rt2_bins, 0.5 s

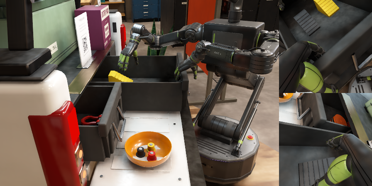R 378 -453 222, 0 0 -100, 100 0 0, 96, tips 15 -12 123, 21 106 124, 4 106 125, -13 107 122, -28 104 102. L 246 -150 180, -27 1 -96, -28 95 9, 75, tips 15 0 124, 22 -91 126, 4 -88 125, -12 -93 122, -28 -95 107. Camera 1388 430 721, -69 -56 -45, -62 78 -3

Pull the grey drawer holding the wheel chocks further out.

0 132 133 133 129 122 124 42 128 138 129 128 117 129 128 118 128 128 118 128 128 121 132 128 128 134 128 128 128 94 128 118 128 127 118 128 127 125 129 128 136 128 128 138 130
